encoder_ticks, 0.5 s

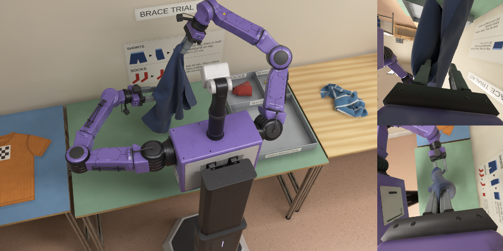R joints 147 21 72 74 125 102 -66, 433 14 631, 1 50 -87, 100 0 0, 8. L joints 89 81 89 119 -5 -57 -63, 444 147 387, 8 -96 -26, 100 8 0, 45. Torso joints 836. Base. Camera -767 381 1770, 57 -19 -80, -30 -95 1
3719,2290,2868,2891,3470,3210,1291,8,3061,2971,3065,3401,1993,1400,1331,45,836,0,0,2048

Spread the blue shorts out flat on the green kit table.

3719,2291,2869,2892,3471,3209,1292,9,3033,2985,3050,3382,2037,1369,1267,63,836,0,0,2048
